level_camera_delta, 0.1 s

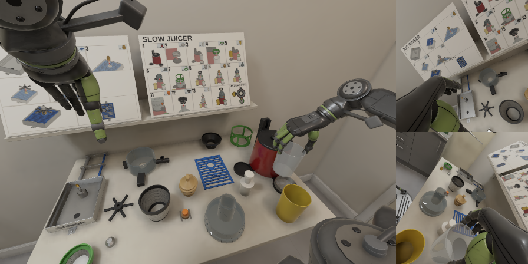R 315 364 401, -3 100 1, -100 -3 2, 72, tips 15 3 125, 21 89 125, 4 91 125, -13 85 121, -28 88 109. L -196 165 267, 0 100 0, 53 0 -85, 96, tips 15 12 123, 21 -106 124, 4 -106 125, -13 -107 122, -28 -104 102. Base. Head -32 36. Camera 620, 0 58 81, 100 0 0

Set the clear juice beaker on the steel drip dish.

R538524515501494498485t500510500i499494500m500498499r500498500 L500500500500500500500 B500500500 E500501
